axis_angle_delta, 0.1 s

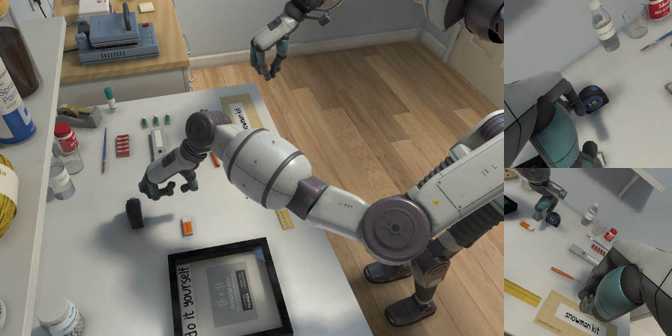R 549 -325 255, 0 0 -100, 100 0 0, 0, tips 21 49 153, 30 64 155, 6 63 154. L 884 -77 91, -2 -1 -100, -100 -1 2, 29, tips 24 -24 133, 25 -93 135, 8 -54 93. Camera 858 629 906, -18 -66 -73, -97 26 1

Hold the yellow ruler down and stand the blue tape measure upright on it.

right position: 0.0 0.0 0.0; rotation: 0.98 -0.13 0.13 0.1; thumb: 0.0 0.3 -0.1; index: 0.0 -0.2 -0.1; middle: 0.0 0.0 0.0
left position: 5.2 0.5 0.5; rotation: -0.19 -0.98 0.05 0.8; gripper: 3.0; thumb: 0.0 0.0 0.0; index: 0.0 0.0 0.0; middle: 0.0 0.0 0.0
